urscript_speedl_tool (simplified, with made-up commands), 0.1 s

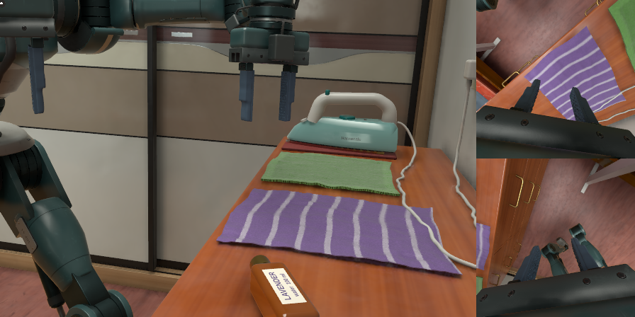R -255 80 539, 0 100 6, -91 3 -42, 55. L 47 107 730, 0 100 -6, 91 3 42, 54. Base. Camera 993, 1 24 97, 100 -4 0

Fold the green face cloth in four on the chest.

right: speedl(in_tool([-0.020, -0.175, 0.097, 0.12, -0.06, 1.12]), a=5)
right: rq_move(126)
left: speedl(in_tool([0.005, -0.048, 0.058, 0.17, -0.17, 1.22]), a=5)
left: rq_move(129)
set_base([0.000, 0.000, 0.00])
